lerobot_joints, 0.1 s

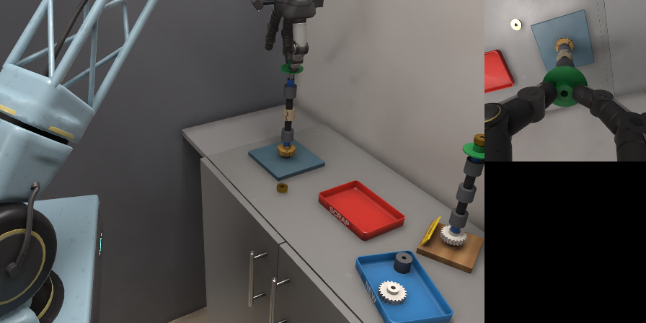R joints -44 42 6 65 -4 72 -41, 620 603 1090, 1 1 -100, -1 100 1, 16, tips 0 -21 176, 30 105 172, 0 17 178, -30 103 173. Torso joints 479. Camera 276 -498 1514, 17 83 -53, 98 -20 1
{"j1.pos": -44.0, "j2.pos": 42.0, "j3.pos": 5.6, "j4.pos": 65.2, "j5.pos": -3.8, "j6.pos": 72.1, "j7.pos": -41.1, "grip.pos": 10, "thumb_x.pos": 0.0, "thumb_y.pos": -21.4, "thumb_z.pos": 175.6, "index_x.pos": 30.3, "index_y.pos": 104.8, "index_z.pos": 171.7, "middle_x.pos": 0.0, "middle_y.pos": 17.5, "middle_z.pos": 178.0, "ring_x.pos": -30.3, "ring_y.pos": 102.7, "ring_z.pos": 172.7, "t1.pos": 479.0}

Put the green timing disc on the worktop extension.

{"j1.pos": -43.5, "j2.pos": 40.7, "j3.pos": 6.2, "j4.pos": 65.6, "j5.pos": -4.1, "j6.pos": 73.7, "j7.pos": -43.2, "grip.pos": 0, "thumb_x.pos": 0.0, "thumb_y.pos": -16.0, "thumb_z.pos": 173.4, "index_x.pos": 30.3, "index_y.pos": 100.6, "index_z.pos": 173.7, "middle_x.pos": 0.0, "middle_y.pos": 7.1, "middle_z.pos": 174.0, "ring_x.pos": -30.3, "ring_y.pos": 98.2, "ring_z.pos": 175.4, "t1.pos": 479.1}
